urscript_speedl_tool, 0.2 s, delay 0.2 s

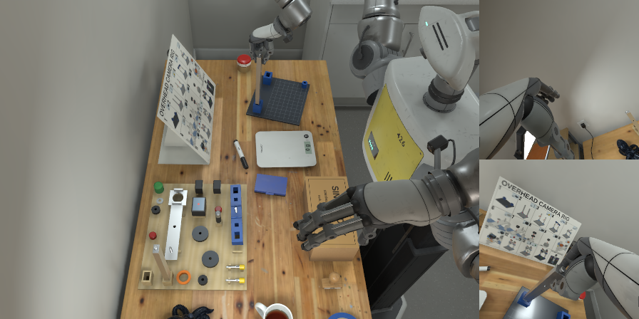R 68 966 1152, -3 100 -3, -95 -2 31, 3, tips 16 35 134, 17 61 135, 7 48 68, -11 46 60. L 145 570 280, -48 87 -11, 86 49 15, 104, tips 9 10 133, 25 -112 135, 6 -113 135, -11 -113 131. Base. Camera 1229, 0 81 59, 100 0 0

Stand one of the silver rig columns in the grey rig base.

speedl(in_tool([-0.001, -0.004, 0.023, 0.00, 0.00, 0.00]), a=5) # right
rq_move(255) # right
set_thumb([0.000, 0.000, 0.000]) # right
set_index([0.000, 0.000, 0.000]) # right
set_middle([0.000, 0.000, 0.000]) # right
set_ring([0.000, 0.000, 0.000]) # right
speedl(in_tool([0.000, 0.000, 0.000, 0.00, 0.00, 0.00]), a=5) # left
rq_move(0) # left
set_thumb([0.000, 0.000, 0.000]) # left
set_index([0.000, 0.000, 0.000]) # left
set_middle([0.000, 0.000, 0.000]) # left
set_ring([0.000, 0.000, 0.000]) # left
set_base([0.000, 0.000, 0.00])
